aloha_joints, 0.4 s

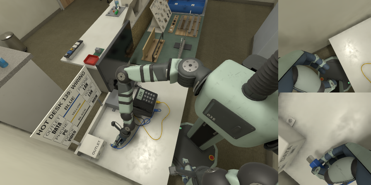R joints 81 53 44 98 7 34 103, 518 -320 57, 94 15 -31, -27 -24 -93, 7, tips 19 33 104, 19 53 106, 3 51 107, -8 28 56. L joints 152 18 55 123 34 -42 75, 336 4 400, -39 -61 -69, -45 -53 72, 25, tips 13 -26 104, 18 -64 105, 3 -64 105, -8 -28 56. Torso joints 808. Base. Camera 444 -30 942, -28 -47 -84, -77 63 -10
[2.649, 0.310, 0.951, 2.146, 0.592, -0.727, 1.313, 0.31, 0.013, -0.026, 0.104, 0.018, -0.064, 0.105, 0.003, -0.064, 0.105, -0.008, -0.028, 0.056, 1.416, 0.933, 0.774, 1.712, 0.125, 0.598, 1.797, 0.08, 0.019, 0.033, 0.104, 0.019, 0.053, 0.106, 0.003, 0.051, 0.107, -0.008, 0.028, 0.056, 0.808, 0.000, 0.000, 0.000]

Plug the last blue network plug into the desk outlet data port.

[2.648, 0.310, 0.951, 2.146, 0.592, -0.727, 1.312, 0.31, 0.012, -0.026, 0.104, 0.018, -0.065, 0.105, 0.003, -0.064, 0.105, -0.008, -0.027, 0.056, 1.307, 0.919, 0.802, 1.697, -0.149, 0.679, 1.833, 0.00, 0.020, 0.053, 0.096, 0.017, 0.038, 0.100, 0.003, 0.047, 0.104, -0.008, 0.027, 0.056, 0.808, 0.000, 0.000, 0.000]
